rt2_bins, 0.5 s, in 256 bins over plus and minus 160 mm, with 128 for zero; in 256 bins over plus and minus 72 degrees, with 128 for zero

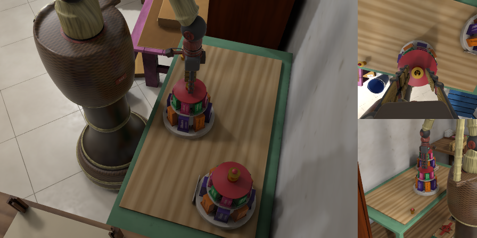R 475 127 1010, 0 0 -100, 65 -76 0, 48. Base. Camera 956 -513 1986, -35 42 -84, 76 65 0

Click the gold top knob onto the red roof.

0 108 150 163 128 128 128 156 128 128 128
